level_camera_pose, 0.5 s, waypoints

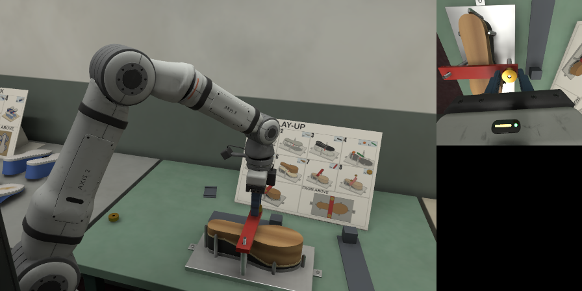R 111 511 821, 0 100 0, 23 0 97, 38. Base. Camera 631, 1 38 93, 100 -2 0
R528628455500600500523500597038 B500500500

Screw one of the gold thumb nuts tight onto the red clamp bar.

R528628455500600500504500600000
